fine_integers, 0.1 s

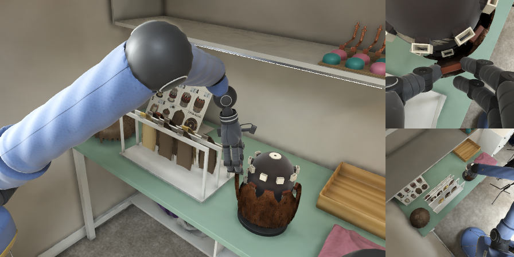R 420 -880 233, -3 -27 -96, -97 24 -4, 19, tips 0 -22 176, 15 24 178, -15 16 176. Base. Camera -482 -799 850, 88 9 -47, 12 -99 5
41972,-87983,23321,17978,-23157,2929,1922,0,-2189,17576,1517,2358,17840,-1517,1608,17592,0,0,0

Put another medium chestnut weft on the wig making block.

42082,-88591,23065,17945,-23121,3026,443,0,-1652,17382,1517,1396,17547,-1517,1617,17587,3,-4,-2
